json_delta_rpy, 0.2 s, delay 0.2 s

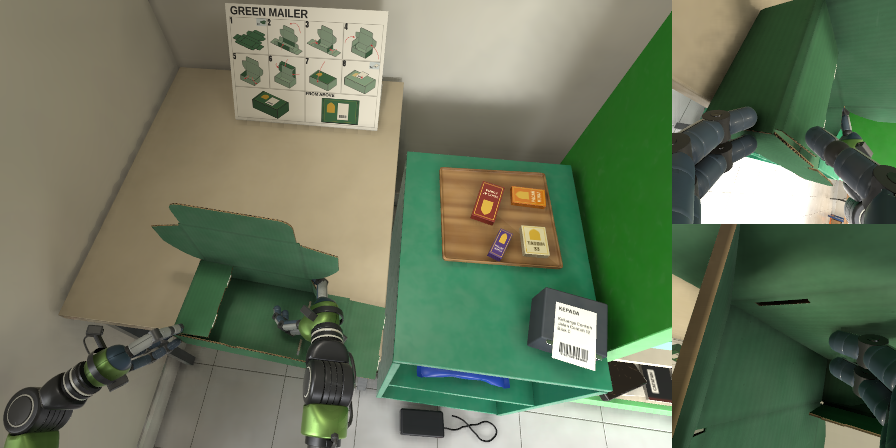R 661 -100 34, 54 63 -56, -83 50 -25, 76, tips 0 -52 145, 12 41 145, -12 42 146. L 540 115 87, 66 -59 -47, 18 -48 86, 36, tips 0 25 145, 12 -29 147, -12 -28 147. Base. Camera 391 -256 859, 49 9 -87, 12 -99 -4

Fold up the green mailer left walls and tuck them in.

{"right": {"grip": 0.59}, "left": {"position": {"x": 2.3, "y": -2.0, "z": -0.8}, "rotation": {"roll": 3.9, "pitch": 5.9, "yaw": 1.1}, "grip": 0.19, "thumb": {"thumb_x": 0.0, "thumb_y": 11.9, "thumb_z": 3.5}, "index": {"index_x": 0.0, "index_y": -7.1, "index_z": 1.8}, "middle": {"middle_x": 0.0, "middle_y": -7.0, "middle_z": 2.4}}}
